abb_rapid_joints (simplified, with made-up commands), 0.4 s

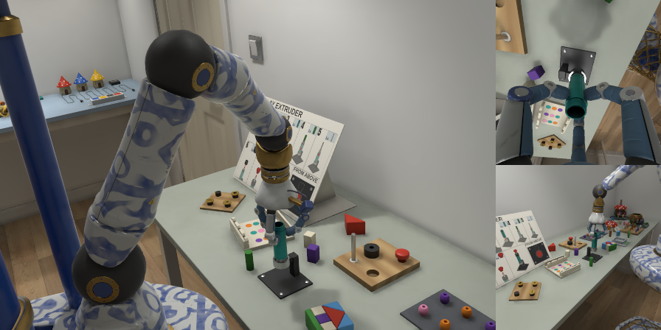R joints 0 23 47 118 -20 46 -127, 354 257 925, -2 4 -100, -100 -9 2, 25, tips 0 -23 132, 16 8 132, -17 11 132. Torso joints 509. Base. Camera 271 -634 1494, 3 92 -40, 99 -8 -9
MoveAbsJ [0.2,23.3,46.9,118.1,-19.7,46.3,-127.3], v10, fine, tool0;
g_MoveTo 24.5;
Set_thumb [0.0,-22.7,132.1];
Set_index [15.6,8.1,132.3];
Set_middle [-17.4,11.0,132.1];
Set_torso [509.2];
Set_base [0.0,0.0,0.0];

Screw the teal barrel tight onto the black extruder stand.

MoveAbsJ [-12.5,19.2,32.9,119.2,-14.2,43.0,-80.1], v150, fine, tool0;
g_MoveTo 9.5;
Set_thumb [0.0,-7.4,123.2];
Set_index [-4.2,-2.7,115.5];
Set_middle [3.1,-1.8,116.3];
Set_base [-0.1,0.2,0.0];
